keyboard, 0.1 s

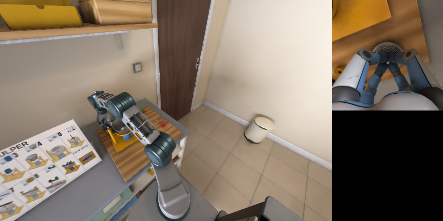R -425 658 552, 0 100 0, -90 0 44, 7, tips 0 -12 157, 13 0 157, 0 13 157, -13 0 157. Base. Camera 701, 0 66 75, 100 0 0

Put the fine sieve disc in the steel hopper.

> d2 r23 s1 q1 x7
